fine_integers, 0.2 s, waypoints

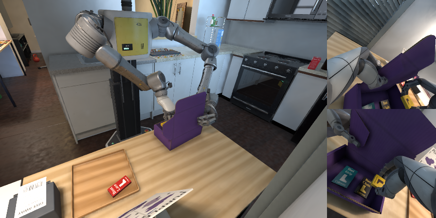R 599 -20 914, -1 -1 -100, 100 4 -1, 32, tips 14 25 134, 24 74 135, 6 74 135, -11 73 132. L 680 119 932, -3 -98 -18, -100 3 0, 3, tips 15 -27 134, 25 -46 133, 6 -47 132, -11 -52 132. Base. Camera 1098 -416 1397, -69 49 -53, 55 83 5
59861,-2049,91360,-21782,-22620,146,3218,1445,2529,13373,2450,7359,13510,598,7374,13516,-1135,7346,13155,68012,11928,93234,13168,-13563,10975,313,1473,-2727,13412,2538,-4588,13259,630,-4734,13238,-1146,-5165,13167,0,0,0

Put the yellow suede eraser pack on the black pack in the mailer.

59782,500,88576,-22495,-21964,23,1763,1544,5524,12374,2295,5643,13003,654,6498,13255,-1106,6762,12967,68005,11926,93272,13164,-13579,10996,0,1292,-5729,12391,2061,-3796,12839,445,-3546,12409,-1144,-5153,13162,-8,8,-2
